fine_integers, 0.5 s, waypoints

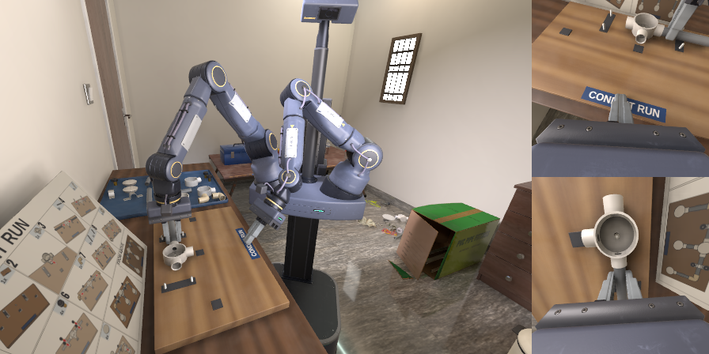R 477 -363 41, -2 -1 -100, 59 -81 0, 19. L 416 -150 36, 51 -46 -73, -67 -74 0, 0. Base. Camera 1002 17 478, -91 -19 -36, -22 98 4
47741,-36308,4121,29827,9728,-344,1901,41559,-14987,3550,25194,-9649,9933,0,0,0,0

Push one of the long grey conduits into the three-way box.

47370,-36504,3986,29851,9909,-38,50,40946,-14341,1910,25625,-9844,9258,41,50,34,23
